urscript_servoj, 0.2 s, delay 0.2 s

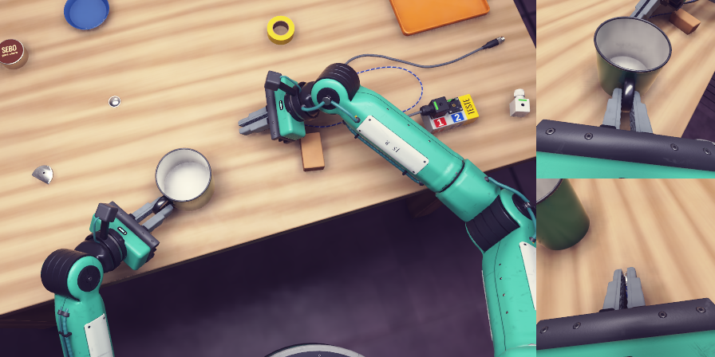R joints 43 36 -38 82 -95 64 -48, 707 -184 865, 29 71 -64, 93 -38 0, 6. L joints 27 9 -18 100 56 -80 141, 632 30 895, 29 -77 -57, -93 -36 0, 12. Torso joints 620. Camera 348 -32 1892, 23 -13 -96, -48 -88 0
servoj([0.7425, 0.6216, -0.6652, 1.4343, -1.6507, 1.1199, -0.8369]) # right
rq_move(242) # right
servoj([0.4695, 0.1609, -0.3114, 1.7379, 0.9804, -1.3900, 2.4601]) # left
rq_move(228) # left
set_torso([0.620])

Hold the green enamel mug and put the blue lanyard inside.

servoj([0.8165, 0.6571, -0.6580, 1.5212, -1.6560, 1.1730, -0.7072]) # right
rq_move(255) # right
servoj([0.4690, 0.1615, -0.3111, 1.7412, 0.9803, -1.3912, 2.4616]) # left
rq_move(255) # left
